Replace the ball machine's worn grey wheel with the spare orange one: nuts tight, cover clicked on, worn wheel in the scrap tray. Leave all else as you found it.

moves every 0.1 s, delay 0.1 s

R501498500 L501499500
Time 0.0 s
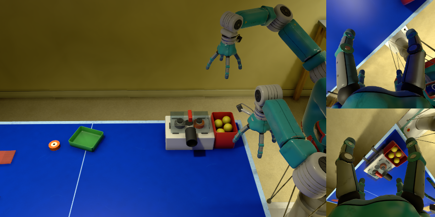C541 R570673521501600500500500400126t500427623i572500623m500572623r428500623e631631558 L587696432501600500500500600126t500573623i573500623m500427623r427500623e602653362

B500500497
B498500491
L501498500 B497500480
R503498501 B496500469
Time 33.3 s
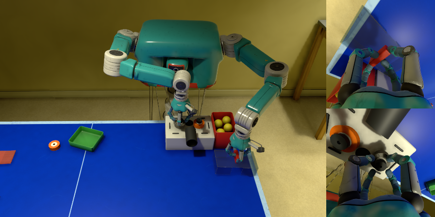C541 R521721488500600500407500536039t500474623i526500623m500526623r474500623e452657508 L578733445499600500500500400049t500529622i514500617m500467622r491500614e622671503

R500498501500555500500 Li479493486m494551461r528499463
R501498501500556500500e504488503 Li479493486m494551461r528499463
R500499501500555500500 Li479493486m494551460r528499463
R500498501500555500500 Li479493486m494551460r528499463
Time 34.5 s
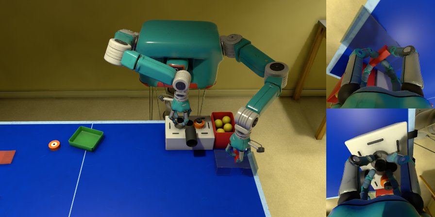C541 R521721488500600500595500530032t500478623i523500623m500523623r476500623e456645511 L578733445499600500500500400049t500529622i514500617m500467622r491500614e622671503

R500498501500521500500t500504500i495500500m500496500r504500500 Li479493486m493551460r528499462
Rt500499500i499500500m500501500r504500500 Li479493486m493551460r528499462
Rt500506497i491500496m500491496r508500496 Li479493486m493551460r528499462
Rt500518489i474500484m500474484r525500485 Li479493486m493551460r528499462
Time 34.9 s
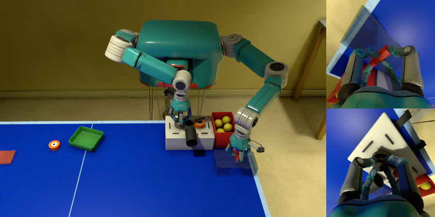C541 R521721488500600500600500502025t500481623i518500623m500519623r481500623e456644511 L578733445499600500500500400049t500529622i514500617m500467622r491500614e622671503

R500499501500488500500t500525484i466500475m500466476r533500476 Li479493486m493551460r528499462
R500498501500466500500t500520489i472500481m500472482r528500482 Li479493486m493551460r528499462
R500498501499450500500t500521487i471500479m500471480r529500480 Li479493486m493551460r528499462
R500498501499445500500 Li479493486m493551460r528499462
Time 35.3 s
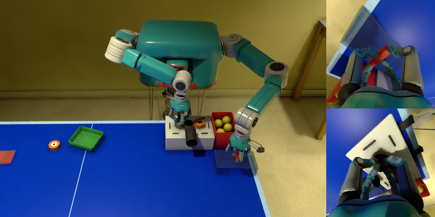C541 R521721488500600501594500534020t500483622i516500622m500517622r483500622e455647510 L578733445499600500500500400049t500529622i514500617m500467622r491500614e622671503

R500497501500445501500 Li479493486m493551460r528499462
R501498501500445501500 Li479493486m493551460r528499462
R501498501500445500500 Li479493486m493551460r528499462
R500497501500444500500t500522486i469500477m500469478r531500478 Li479493486m493551460r528499462
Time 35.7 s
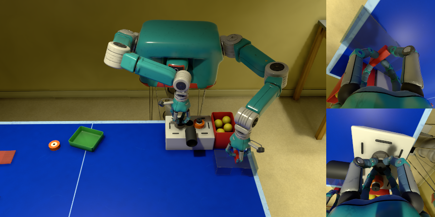C541 R521721488499600500549500587020t500483622i516500622m500517622r483500622e454650509 L578733445499600500500500400049t500529622i514500617m500467622r491500614e622671503

R501497501500445500500t500525483i465500472m500465473r534500474 Li479493486m493551460r528499462
R501498501499445500500i466500473 Li479493486m493551460r528499462
R501497501499445500500t500526482i464500470m500464471r535500472 Li479493486m493551460r528499462
R500497501500445500500t500527481i463500468m500463469r536500470 Li479493486m493551460r528499462
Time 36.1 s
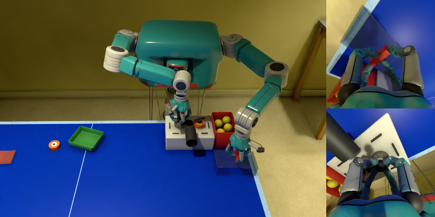C541 R521721488500600500459500591020t500484622i516500622m500517622r483500621e452655508 L578733445499600500500500400049t500529622i514500617m500467622r491500614e622671503

R500497501500445500500t500528479i462500466m500462467r538500468 Li479493486m493551460r528499462
R500497501500445500500 Li479493486m493551460r528499462
R500497502500445501500 Li479492486m493551460r528499462
R500497502499445501500 Li479492486m493551460r528499462
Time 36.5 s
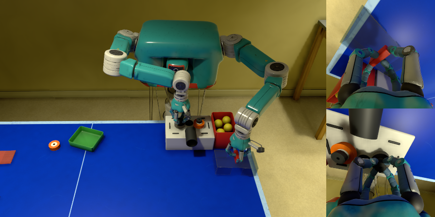C541 R521721488500600500405500532019t500484621i516500622m500516621r483500621e452659507 L578733445499600500500500400049t500529622i514500617m500467622r491500614e622671503

R500497501500445500500 Li479492486m493551460r528499462
R500497501500444500500 Li479492486m493551460r528499462
R500497501500444500500 Li479492486m493551460r528499462
R500497501500445500500t500528479i461500465m500461466r538500467 Li479492486m493551460r528499462
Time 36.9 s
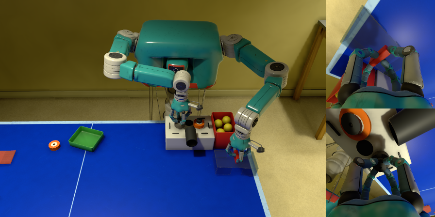C541 R521721488500600500412500452019t500484621i516500622m500517622r483500621e451662507 L578733445499600500500500400049t500529622i514500617m500467622r491500614e622671503

R500497501500445500500t500524484i466500473m500466474r533500475 Li479492486m493551460r528499462
R500497501499446500500t500520488i470500479m500470480r529500481 Li479492486m493551460r528499462
R500497501499445500500 Li479492486m492551460r528499462
R500497501500445501500m500470479r529500480 Li480492486m492551460r528499462
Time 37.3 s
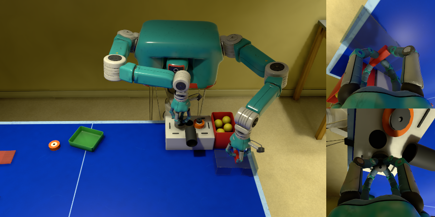C541 R521721488501600500465501406020t500484622i516500622m500517622r483500622e451663507 L578733445499600500500500400049t500529622i514500617m500467622r491500614e622671503

R500498501500445501500 Li480492486m492551460r528499462
R500498501500445501500 Li480492486m492551460r528499462
R499497501500445500500t500511495i484500492m500483492r516500492 Li479492486m492551460r528499462
R500497501500445500500t500499500i499500500m500499500r501500500 Li479492486m492551460r528499462
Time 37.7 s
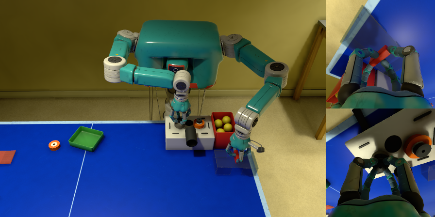C541 R521721488500600501554501416020t500483622i516500622m500517622r483500622e451666506 L578733445499600500500500400049t500529622i514500617m500467622r491500614e622671503

Rt500499500i501500500m500501500r499500500 Li480492486m492551460r528499462
R500498501500512500500t500498500i502500500m500502500r498500500e502495500 Li480492486m492551460r528499462
R500499501500543500500t500497499i503500499m500503499r497500499 Li480492486m492551460r528499462e500499500
R500499501500553500500t500495500i506500500m500506500r495500500 Li480492486m492551460r528499462
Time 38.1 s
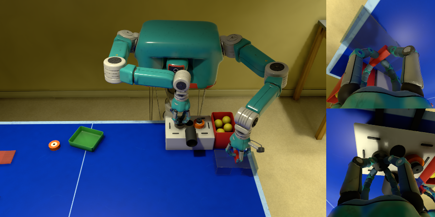C541 R521721488500600501568500426025t500480622i519500623m500519623r480500622e451664507 L578733445499600500500500400049t500529622i514500617m500467622r491500614e622671503

R500498501500554500500t500494500i507500500r495500500 Lt500469484i480492487m492551461r528499462
R499499501500554500500t500496501m500505501r496500501 Li479492487m492551461
R500499501500554500500 Li480492486m492551460r528499462
R500499501500554499500r498500501 Li480492486m492551460r528499462
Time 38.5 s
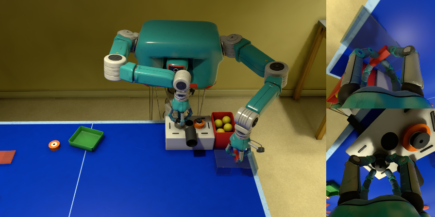C541 R521721488500600501494501400037t500475623i525500623m500525623r475500623e451662507 L578733445499600500500500400049t500529622i514500617m500467622r491500614e622670503

R500498501499554499500 Li480492486m492551460r528499462
R500498501500554500500 Li480492487m492551461
R500498501500554500500 Li480492487m492551461
R500499501500554500500 Li480492486m492551460r528499462
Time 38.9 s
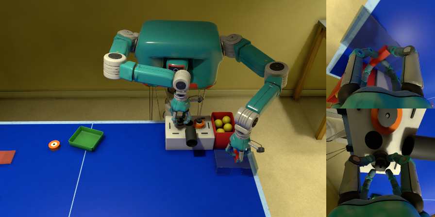C541 R521721488500600500431500428038t500474623i526500623m500526623r474500623e451661507 L578733445499600500500500400049t500529622i514500617m500467622r491500614e622670503

R500499501500554499500t500508500i493500500m500495500r505500500 Li480492486m492551460r528499462
R500498501500554499500t500509500i490500500 Li480492487m492551461
R500498501500542500500t500505500i493500500m500495500r506500500 Li480492487m492551461
R500498501500521500500t500504500i495500500m500495500r506500500 Li480492487m492551461
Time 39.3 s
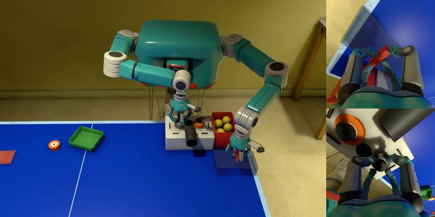C541 R521721488501600500400501508028t500481623i520500623m500522623r478500623e451659507 L578733445499600500500500400049t500529622i514500617m500467622r491500614e622670503

R500499501t500499500i497500500m500495500r505500500 Li480492486m492551460r528499462
Rt500506497i491500496m500492496r509500496 Li480491486m492551460r528499462
Rt500515492i479500488m500480489r520500488 Li480491487m492551461
R500499501500488500500t500519490i474500484m500476485r525500484 Li480491487m492551461
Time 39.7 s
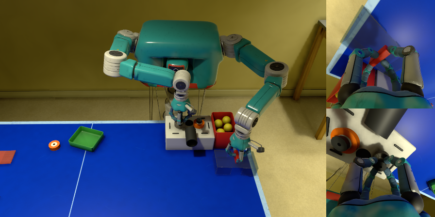C541 R521721488501600500402501519022t500482623i518500623m500518623r482500623e451659507 L578733445499600500500500400049t500529622i514500617m500467622r491500614e622670503

R500498501499466500500t500517491i476500485r523500486 Li480491487m492551461
R500498501499451501500m500478487 Li480491486m492551460r528499462
R500498501500446501500r522500487 Li480491486m492551460r528499462
R500497501500446501500 Li480491487m492551461
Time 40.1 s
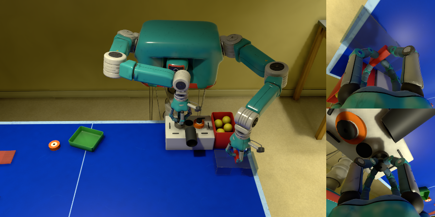C541 R521721488500600500403500476020t500484622i517500622m500517622r483500622e451660507 L578733445499600500500500400049t500529622i514500617m500467622r491500614e622670503

R499497501500447500500 Li480491487m492551461
R500498501500447500500 Li480491487m492551461
R500498501500446500500 Li480491486m492551460r528499462
R500498501500446500500t500516491i477500486 Li480491487m492551460r528499462
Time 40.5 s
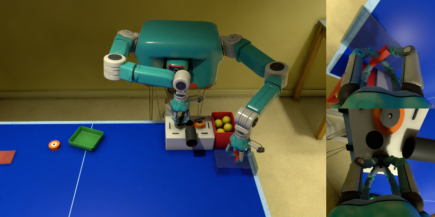C541 R521721488500600500449501414020t500484622i517500622m500517622r483500622e451663507 L578733445499600500500500400049t500529622i514500617m500467622r491500614e622670503

R500498501499446501500 Li480491487m492551461
R500497501499446501500r521500487 Li480491487m492551461
R500497500500446500500 Li480491487m492551461
R500498500500446500500 Li480491487m492551461
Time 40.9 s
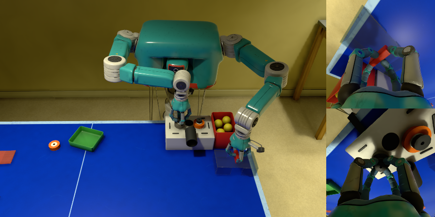C541 R521721488500600500537500407020t500484622i517500622m500517622r483500622e451665506 L578733445499600500500500400049t500529622i514500617m500467622r491500614e622670503

R500499501500445501500t500517490i475500485m500477486r523500486 Li480491487m492551460r528499462
R500497501500458501500t500520488i472500481m500474483r526500483 Li480491487m492551460r528499462
R500494501500480500500t500522486i469500478m500471480r529500480 Li480491487m492551461
R500492501t500520487i471500480m500472482r528500481 Li480491487m492551461
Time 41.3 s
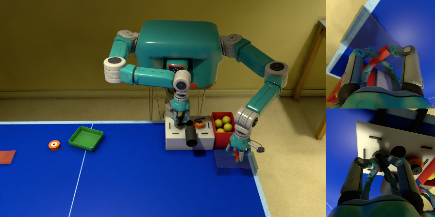C541 R521720488500600501585501448020t500484622i517500622m500517622r483500622e451666506 L578733445499600500500500400049t500529622i514500617m500467622r491500614e622670503

R500492501t500516491i476499486m501478488r522499487 Li480491487m492551461
R500493501m501478487 Li480491487m492551460r528499462
R500496501i475499485r523499486 Li480491487m492551460r528499462
Rm501477486 Li480491487m492551461
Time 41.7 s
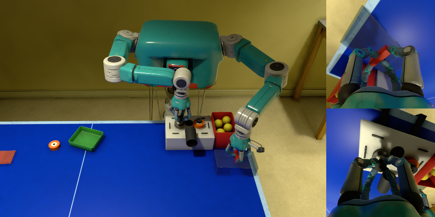C541 R521717488500600501587500452020t500484622i517500622m500517622r483500622e451664507 L578733445499600500500500400049t500529622i514500617m500467622r491500614e622670503

Li480491487m492551461
Li480491487m492551461
R500492501 Li480491487m492551460
R500481501 Li480491487m492551460
R490475501500502500500 Li480491487m492551461
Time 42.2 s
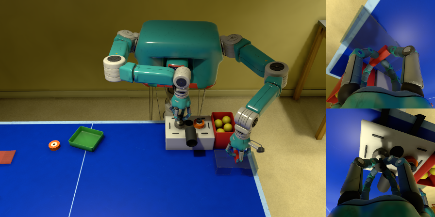C541 R521714488500600501587500451020t500484622i517500622m500517622r483500622e451663507 L578733445499600500500500400049t500529622i514500617m500467622r491500614e622670503

R472479501500507500500e473486504 Li480491487m492551461
R456488500500511500500 Li480491487m492551461
R449497500500512500500 Li480491487m492551460
R448505500500512500500 Li480491487m492551460
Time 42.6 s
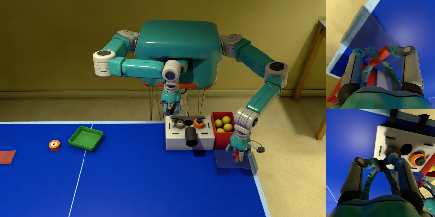C541 R505709488500600500580500440020t500484622i517500622m500517622r483500622e435659509 L578733445499600500500500400049t500529622i514500617m500467622r491500614e622670503

R449510500500511500500i475499485m501478487r522499487 Li480491487m492551461
R455519500500511500500 Li480490487m492551461
R467532500500512500500 Li480490487m492551461
R478544501500512501500 Li480490487m492551460
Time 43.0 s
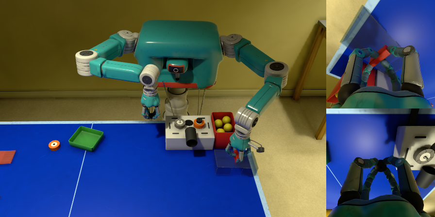C541 R487716488501600500570500428020t500484622i517500622m500517622r483500622e421662514 L578733445499600500500500400049t500529622i514500617m500467622r491500614e622670503

R488549501500512501500 Li480490487m492551460
R495549501500511500500e497524500 Li480490487m492551461
R498547501500511500500 Li480490487m492551461
R499540501500512500500 Li480490487m492551461
